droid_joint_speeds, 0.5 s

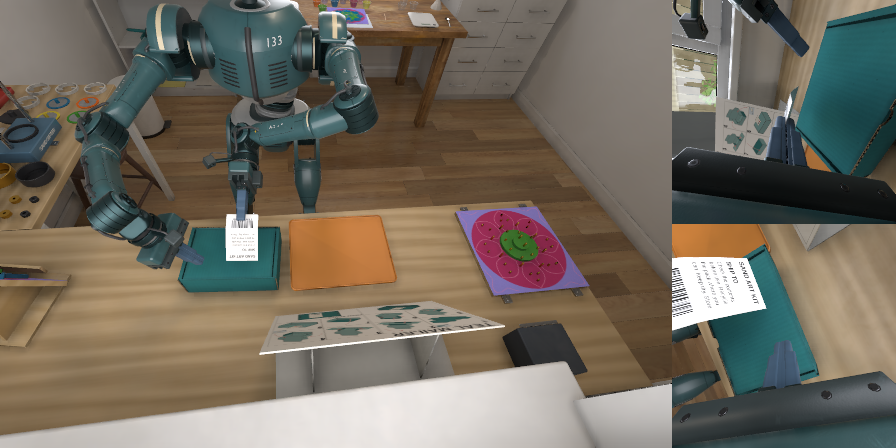R joints 70 25 -61 62 87 -87 -46, 582 -123 134, -3 42 -91, 98 -18 -12, 0. L joints 94 7 -115 113 22 -92 29, 491 -22 181, 91 -3 -41, -41 0 -91, 0. Torso joints 363. Base. Camera 953 144 774, -59 9 -80, 6 100 6

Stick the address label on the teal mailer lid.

[0.00, 0.00, 0.00, 0.00, 0.00, 0.00, 0.00, 1.00, 0.00, 0.00, 0.00, 0.00, 0.00, 0.00, 0.00, 1.00, 0.000, 0.000, -0.059, 0.001]
